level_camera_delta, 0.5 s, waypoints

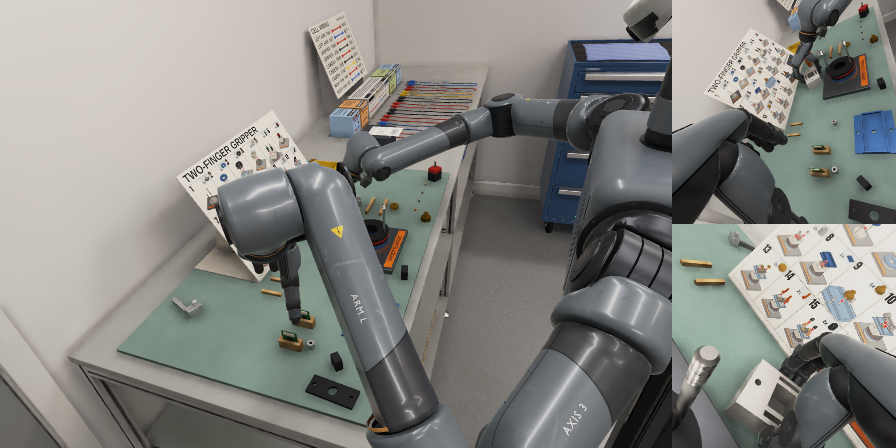R -74 619 934, 0 100 -1, -100 0 -3, 54, tips 17 11 124, 27 81 125, 6 82 125, -16 81 121. L -108 407 459, 0 100 1, 27 0 -96, 96, tips 17 11 122, 29 -101 125, 6 -105 124, -18 -105 121. Base. Camera 660, -5 55 83, 100 9 0

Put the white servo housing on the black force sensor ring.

R499469500500500500484t501521497i499488499m500494499r500497500 L500500500t500500500i500497499m500500500r500500500 B500500500
